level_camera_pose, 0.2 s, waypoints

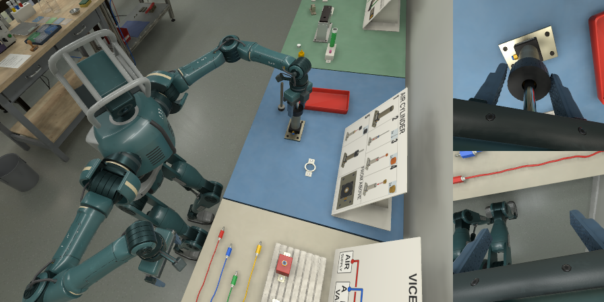R -279 799 209, 0 100 0, -29 0 -96, 110. L 174 851 809, 0 100 0, 79 0 61, 58. Base. Camera 1844, -11 80 59, 99 14 0
R430700302500600500471500404110 L543713452500600500579500561058 B500500500

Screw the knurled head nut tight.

L543713452500600500580500560018
